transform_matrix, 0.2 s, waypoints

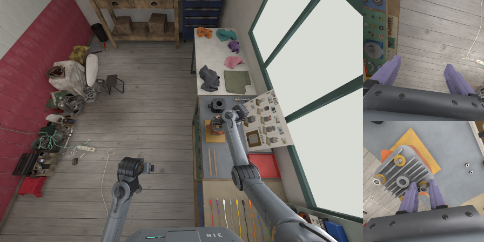R 516 -322 226, 0 0 -100, -51 -86 0, 26. L 251 200 288, 0 0 -100, 0 100 0, 94. Base. Head -2 66. Camera 219 -2 1008, 40 -1 -92, -3 -100 0
right matrix: 0.860 -0.510 -0.002 0.516 -0.510 -0.860 0.000 -0.322 -0.001 0.001 -1.000 0.226; gripper: 0.026
left matrix: -1.000 0.000 0.000 0.251 0.000 1.000 0.001 0.200 0.000 0.001 -1.000 0.288; gripper: 0.094
base: 0.000 0.000 0.000
head: -0.027 1.156

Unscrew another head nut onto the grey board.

right matrix: 0.944 -0.329 0.001 0.516 -0.329 -0.944 -0.001 -0.321 0.001 0.001 -1.000 0.225; gripper: 0.000
left matrix: -1.000 0.000 0.000 0.251 0.000 1.000 0.000 0.200 0.000 0.000 -1.000 0.288
